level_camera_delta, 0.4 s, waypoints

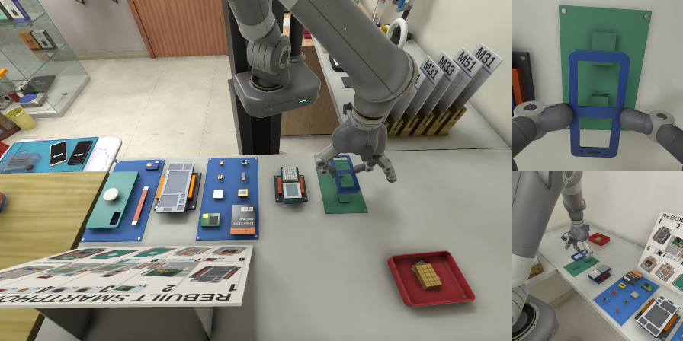R 220 505 366, 3 100 -1, 100 -3 1, 45, tips 0 -37 159, 30 112 167, 0 32 160, -30 112 167. Base. Camera 586, -3 80 60, 100 4 0

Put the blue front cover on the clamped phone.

R405502498501500502497t500502499i500506495m500498499 B500500500
